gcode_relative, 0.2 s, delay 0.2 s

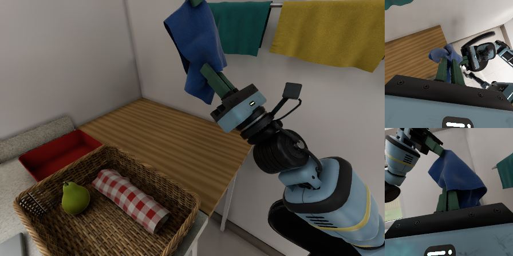R 518 43 1290, 43 70 56, 86 -51 -3, 2. L 542 79 1409, 30 -43 -85, -84 -54 -2, 11. Base. Head 10 35. Camera 169 15 1392, 81 14 -57, 17 -99 0

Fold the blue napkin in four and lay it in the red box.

T1 G91 G1 X3.3 Y-5.3 Z0.6 A-3.9 B1.7 C-5.3 S0.0
T2 G91 G1 X2.9 Y3.2 Z-2.0 A-0.1 B0.0 C-0.3 S6.3
